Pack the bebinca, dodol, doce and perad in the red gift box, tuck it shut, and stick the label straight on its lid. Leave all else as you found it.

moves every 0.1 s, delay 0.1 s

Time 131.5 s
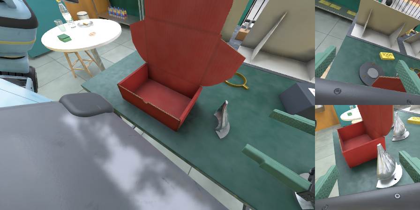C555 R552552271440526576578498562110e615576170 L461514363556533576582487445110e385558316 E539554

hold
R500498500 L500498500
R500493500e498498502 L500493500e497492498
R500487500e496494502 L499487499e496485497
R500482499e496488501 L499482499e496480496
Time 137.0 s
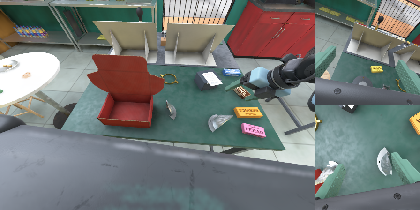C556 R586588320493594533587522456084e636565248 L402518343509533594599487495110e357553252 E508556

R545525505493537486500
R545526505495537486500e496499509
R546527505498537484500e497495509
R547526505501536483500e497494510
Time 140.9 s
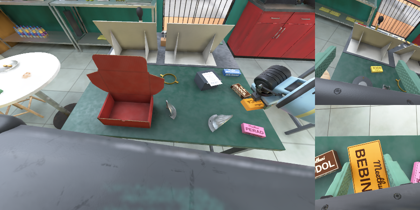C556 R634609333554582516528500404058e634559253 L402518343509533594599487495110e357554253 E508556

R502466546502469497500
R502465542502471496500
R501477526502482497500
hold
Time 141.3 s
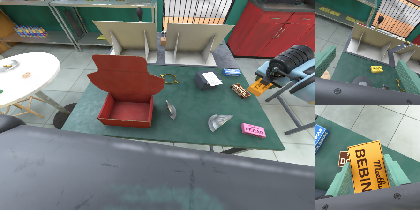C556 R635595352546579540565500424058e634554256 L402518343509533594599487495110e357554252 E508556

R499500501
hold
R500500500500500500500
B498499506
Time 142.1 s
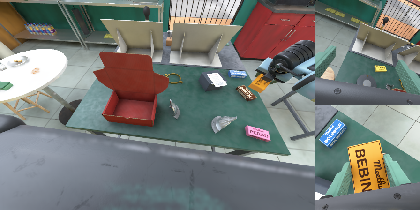C556 R634594352546579541567500426058e634555256 L402518343509533594599487495110e357554252 E508556

B480493558
R500499499 B478492566
B477491571
B476490575
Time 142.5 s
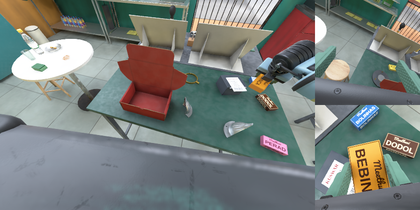C556 R634594353546579541567500426058e634555256 L402518343509533594599487495110e357554252 E508556

B475490577
B475490577
B476490575
B477491571
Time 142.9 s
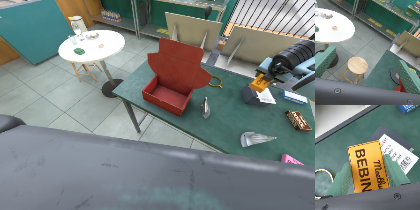C556 R634594353546579541567500426058e634555257 L402518343510533594599487494110e357554253 E508556

B479492567
B481493560
B483494551
B486495541
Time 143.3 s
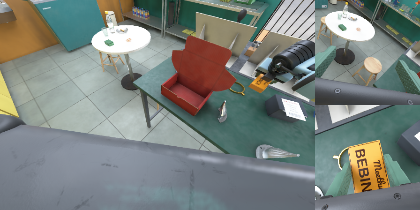C556 R634594353546579541567500426058e634555257 L402518343510533594599487494110e357554253 E508556

B490496531
B494498519
B498500507
hold
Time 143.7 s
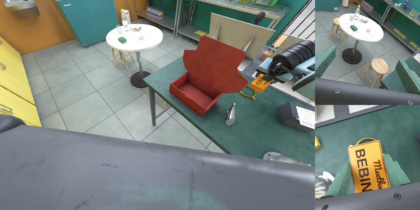C556 R634594353546579541567500426058e634555257 L402518343509533594599487495110e357554253 E508556

hold
hold
hold
hold
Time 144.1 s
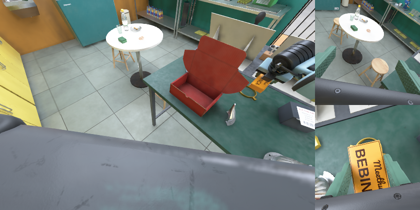C556 R634594353546579541567500426058e634555256 L402518343509533594599487495110e357554253 E508556

hold
hold
R491474496501501502500
R481450491502501504500
R474439489502502506500
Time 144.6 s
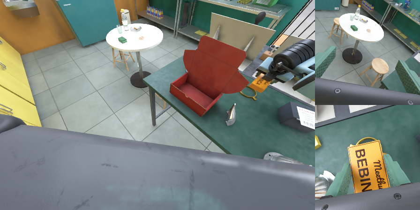C556 R632587351544579542566502425058e634551256 L402518343509533594599487495110e357553252 E508556

R470443488502502506500
R465447489503502506500
R460451490503502506500
R453457490502502506500e489481517
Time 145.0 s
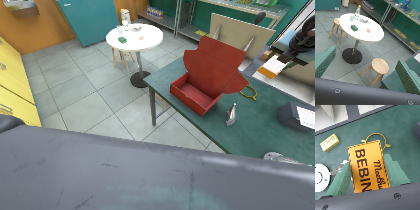C556 R618563346539581544563511423058e632544260 L402518343509533594599487495110e357554252 E508556

R447464490503502506500e488474517
R441473492503502506500e487467515
R438482493502502505500e483462516
R436489495502501504500e479462517
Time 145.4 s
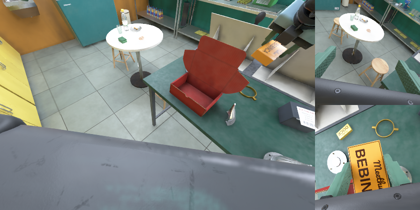C556 R595549342533582546560520422058e626531267 L402518343509533594599487495110e357554252 E508556

R437500499502501502500e474467520
R442514504501500499500e468477525
R450527510499499496500
R464541517497498495500
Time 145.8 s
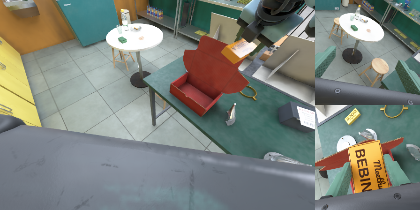C556 R569552343533581547559521422058e614522277 L402518343509533594599487495110e357553253 E508556

R478552522496497493500
R489556525497497493500
R493557526497497494500
R494556527496497495500e477524516
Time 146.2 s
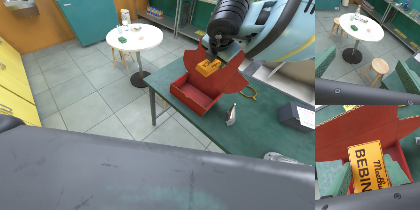C556 R560575352540580544563511423058e603532287 L402518343509533594599487495110e357554252 E508556

R494555528497497495500e475523515
R495554530497497495500
R496552528497498495500
R497531517
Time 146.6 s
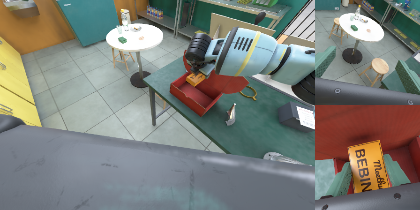C556 R557599364544580541567501425058e590543294 L402518343509533594599487495110e357554252 E508556

R499510506
hold
hold
hold
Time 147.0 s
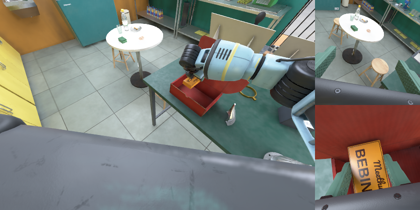C556 R556604367545579541567500426058e588545294 L402518343509533594599487495110e357554253 E508556

hold
R496515498498499502500
R493530497496498504500
R495537498
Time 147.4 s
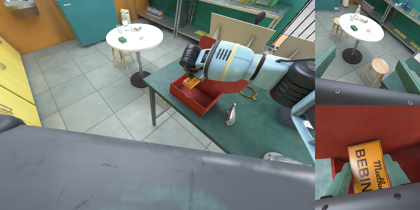C556 R555609367543581540568500427058e588549294 L402518343509533594599487495110e357554253 E508556

R498535500
R499535500
R499532500
R500524499
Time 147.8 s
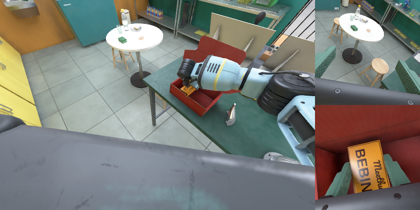C556 R554625366542582539568500427058e585557294 L402518343509533594599487495110e357554252 E508556

R500515499
R500506500
R500502500500500500511
hold
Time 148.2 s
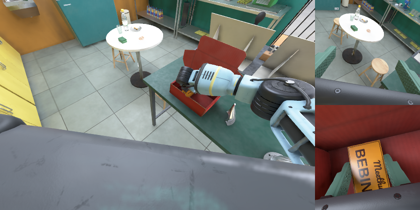C556 R554630366542582539569500427058e584559294 L402518343509533594599487495110e357554253 E508556

hold
hold
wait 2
R500500500
hold
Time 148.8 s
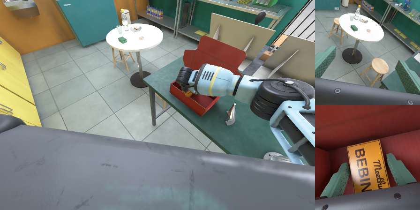C556 R554631366542582539569500427069e584559294 L402518343509533594599487495110e357554253 E508556

hold
E492498
E470492
E437484
E403475
E378469
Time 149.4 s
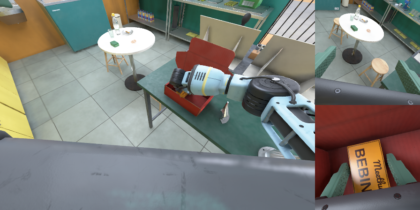C554 R532631372535582545579500439069e573560305 L386519325494533594599487510110e356554229 E499554

E366466
E371467
E391472
E423480
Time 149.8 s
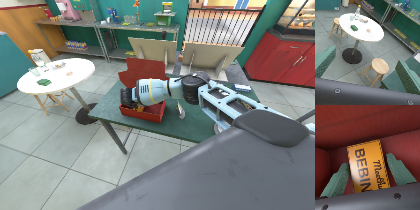C546 R453634366506582557600500490069e523563331 L354522248445533577578487561110e379557151 E467546

hold
hold
hold
hold
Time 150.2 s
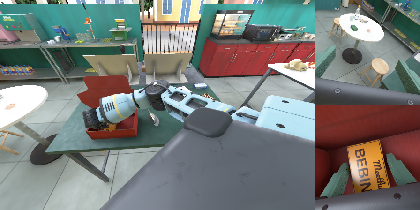C543 R426635353494582557599500510069e502564332 L353523218431533564564487575110e397558127 E455543

hold
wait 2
R500493500
R500485500
R500475500
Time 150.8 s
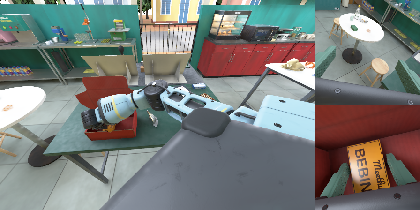C543 R426633352494582557599500511069e502562333 L353523218431533564564487576110e398558127 E455543

R500467500e503479506
R500462500e503476506
R502462500
R510456500499498500500
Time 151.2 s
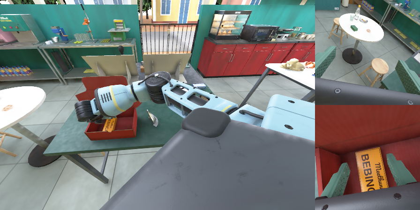C543 R426619352494582557599500511069e504553336 L353523217431533564564487576110e398558127 E455543

R521452501499497500503
R537459502500496500500
R550472503500496500503
R557482505500496500500
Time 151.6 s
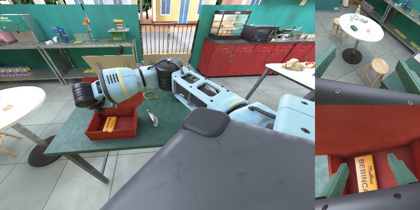C543 R438600353491582557599500516072e520544345 L353523217431533564564487576110e398558127 E455543

R559490506500496499500e559490517
R560496507500496499500e561493512
R560499508500497500500
R561501509500497500503
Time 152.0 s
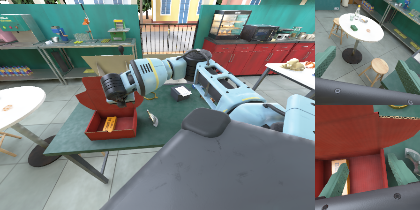C543 R464596356487582556598501522072e547541351 L353523217431533564564487576110e398558127 E455543

R560504510500496499500
R559505512500496499500
R559506512500496500500
R559507513500496500500
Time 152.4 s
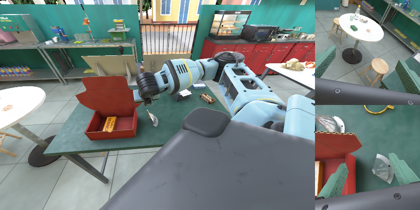C543 R490597361484582555596500528075e578544347 L353523218431533564564487576110e397559127 E455543

R558507514500496500503
R557508515500496500500
R557508517500496500500
R557509519500496500500
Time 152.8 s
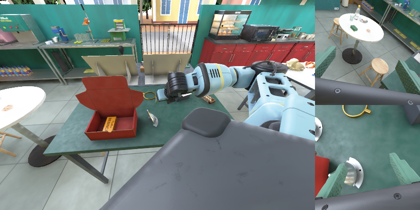C543 R515600368480582554594501534078e606548331 L353523218431533564564487576110e397559127 E455543

R556509520500496500500e545509454
R556510521500496500500e536510455
R555510522501496500503e529507458
R554510523501496500500e522501464
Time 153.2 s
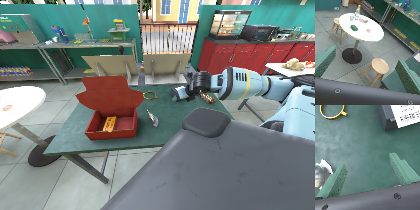C543 R539604377477581553592501540078e623552311 L353522217431533564564487576110e397558127 E455543

R553512524500496500500e516501471
R553511526501496500500e510500479
R552510528501497500500e508499484
R552511528501497500500e503499493
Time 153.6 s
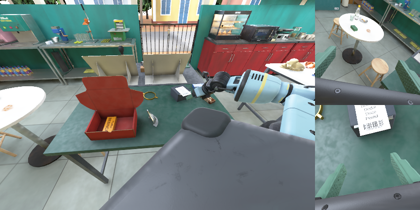C543 R563609388473581552589500545081e628551301 L353523218431533564564487576110e397558127 E455543

R552511529501497500500e501500498
R551511530501497500500e498504504
R549510531501497500500e495508510
R549511532501497500500e492510515
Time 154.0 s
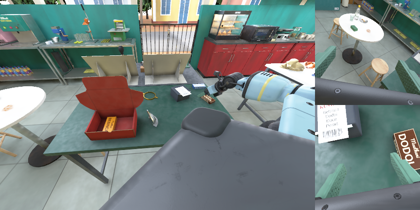C543 R585614402471581552587500549081e627553303 L353523218431533564564487576110e397559127 E455543

R545509530501497500500e490510518
R529505519e492506514
Re497500506
hold
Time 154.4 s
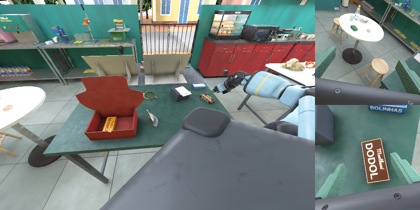C543 R601617412469580551586500552081e624555308 L353522217431533564564487576110e397558127 E455543

hold
R500517507500501500500
R500533514500502500500
R496536517
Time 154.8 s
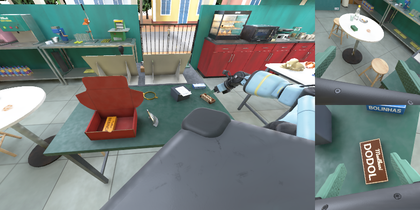C543 R600622414469580551586500551081e621556313 L353522217431533564564487576110e397558127 E455543

R492533516
R493524512e482496524
R497515508e485493519
R500508503
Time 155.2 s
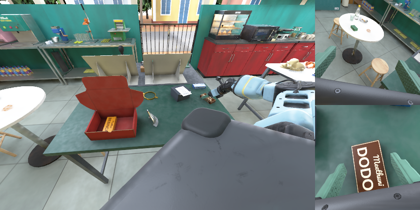C543 R598634419470580551586500550081e614555323 L353522217431533564564487576110e398558127 E455543

R500502501
hold
R499500500501500500462
hold
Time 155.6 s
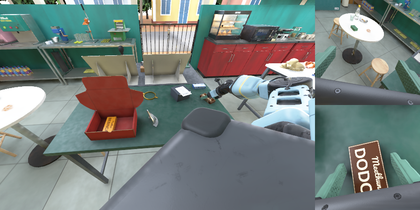C543 R598636420470580552587500550081e613555323 L353523218431533564564487576110e397558127 E455543

hold
hold
hold
hold
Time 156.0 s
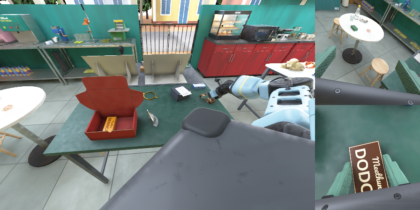C543 R598636420470580552587500550055e613555323 L353523217431533564564487576110e397558127 E455543

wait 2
R501493500
R501484500
R500472499
R498463498499500500500
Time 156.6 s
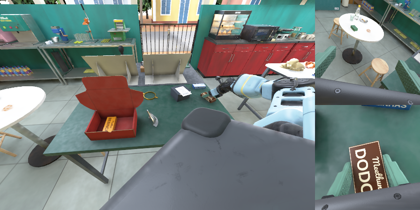C543 R598629420470580552587500550055e616554320 L353523217431533564564487576110e397558127 E455543

R492456492498501500500
R483453485497503500500
R472457477497504500500
R463466471497503500500e513492479
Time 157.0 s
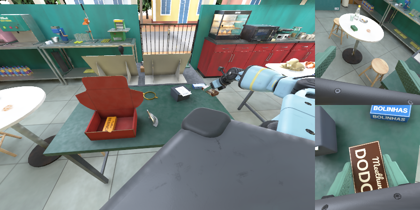C543 R591610414473582551589501547055e622549312 L353523218431533564564487576110e397558127 E455543

R457474467497503500500e510495483
R454479465497503500500e506495489
R452484464497503500500e503495494
R450487464497503500500e501497498
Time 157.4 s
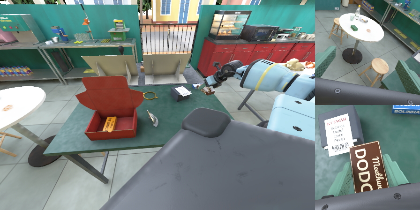C543 R572600399476584549591502542055e626546306 L353523217431533564564487576110e397558127 E455543

R450489465498503500500e498498504
R449492465498503500500e495499510
R449492466498503500500e491500516
R449495467498503499500e486501523
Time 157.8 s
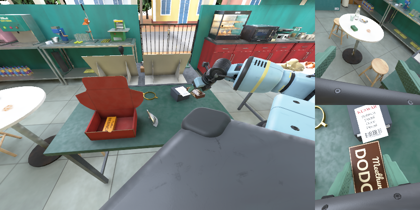C543 R553597385478585549593502538055e625546308 L353523218431533564564487576110e397559127 E455543

R448496468499503499500e481502529
R447496468499504500500
R447497470499504500500
R447498472499504500500
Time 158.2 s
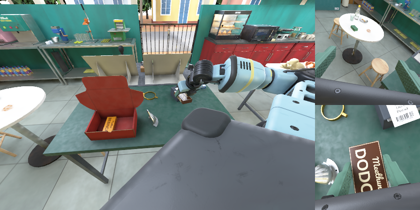C543 R528594369482585549595502532055e613547324 L353522217431533564564487576110e397558127 E455543

R445500473499504500500
R445501475500504499500
R444502477501504499500e434502539
R443504480501505500500e430498533
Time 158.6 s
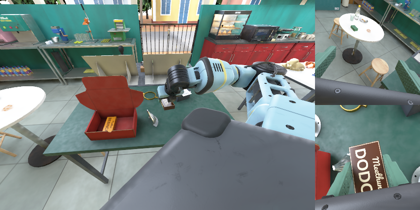C543 R503595358486586550597501526055e588549342 L353523218431533564564487576110e397558127 E455543

R442506484502505500500e428499526
R442508487502504500500e427503518
R441509491503504500500e430505511
R442512496504504501500e432507503
